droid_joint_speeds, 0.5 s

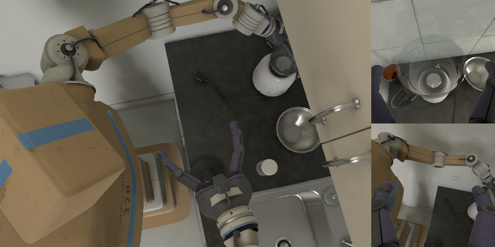R joints 116 38 -75 111 -31 37 -161, 288 12 702, -15 90 -41, 98 18 2, 126, tips 0 -74 146, 0 74 147. L joints 58 29 -31 64 -45 -41 153, 689 325 381, 79 -8 -61, -11 -99 0, 126, tips 0 89 137, 0 -88 138. Torso joints 738. Camera 248 -67 1252, 4 21 -98, 98 -20 -1

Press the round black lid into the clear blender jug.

[0.00, 0.00, 0.00, 0.00, 0.00, 0.00, 0.00, 0.00, 0.000, 0.000, 0.000, 0.000, 0.000, 0.000, -0.23, 0.20, 0.13, 0.50, -0.16, 0.08, 0.09, 0.00, 0.000, -0.031, 0.019, 0.000, 0.035, 0.019, 0.000]
